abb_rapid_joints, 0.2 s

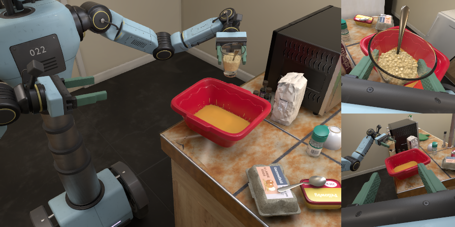R joints 47 23 -35 119 -95 58 -16, 395 46 331, 9 98 -19, 100 -10 -1, 73. L joints 4 51 46 78 -78 97 -64, 386 572 210, 68 -63 -37, -69 -73 -1, 76. Torso joints 321. Camera 983 -159 716, -63 46 -63, 62 78 -4
T_ROB_R: MoveAbsJ [46.9,22.6,-34.6,119.4,-95.0,58.1,-15.6], vmax, fine, tool0;
T_ROB_R: g_MoveTo 73.1;
T_ROB_L: MoveAbsJ [4.3,50.6,46.0,77.6,-78.4,96.8,-64.1], vmax, fine, tool0;
T_ROB_L: g_MoveTo 75.9;
Set_torso [321.2];

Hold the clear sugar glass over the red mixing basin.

T_ROB_R: MoveAbsJ [49.7,16.8,-40.4,115.4,-100.0,58.1,-13.5], vmax, fine, tool0;
T_ROB_R: g_MoveTo 63.1;
T_ROB_L: MoveAbsJ [4.9,53.5,40.0,77.2,-73.4,99.9,-66.7], vmax, fine, tool0;
T_ROB_L: g_MoveTo 72.0;
Set_torso [322.1];
